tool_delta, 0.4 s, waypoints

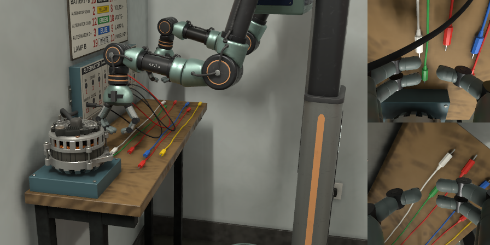R -94 396 1833, -15 98 10, 90 9 42, 17, tips 0 -18 130, 12 17 131, -12 16 130. L -193 436 1278, -2 99 -14, 97 -1 -24, 18, tips 0 18 130, 12 -17 131, -12 -17 131. Base. Camera 501, 0 30 95, 100 -1 0

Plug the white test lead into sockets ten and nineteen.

R509509518490486531501t500501499i500500500m500499500 L502491504497499497501t500500500i500500500m500500500 B500500500
